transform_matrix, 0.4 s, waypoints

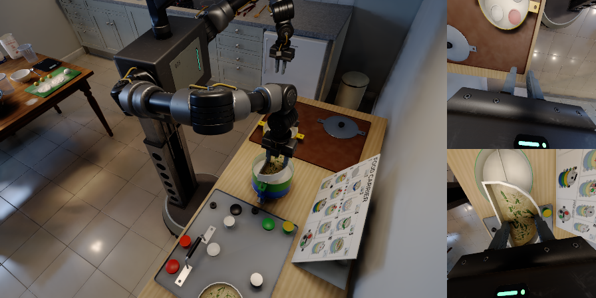R 554 -156 270, 0 0 -100, 100 -9 0, 52. L 403 395 291, 0 1 -100, -99 15 0, 22. Base. Camera 669 -748 1013, -33 58 -75, 91 42 -7
right matrix: 0.091 0.996 -0.003 0.554 0.996 -0.091 -0.002 -0.156 -0.002 -0.003 -1.000 0.270; gripper: 0.052
left matrix: -0.154 -0.988 -0.001 0.403 -0.988 0.154 0.006 0.395 -0.006 0.002 -1.000 0.291; gripper: 0.022
base: 0.000 0.000 0.000

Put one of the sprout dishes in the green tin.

right matrix: 0.091 0.996 -0.001 0.567 0.996 -0.091 0.000 -0.081 0.000 -0.001 -1.000 0.260; gripper: 0.054
left matrix: -0.154 -0.988 -0.001 0.404 -0.988 0.154 0.005 0.395 -0.005 0.002 -1.000 0.292
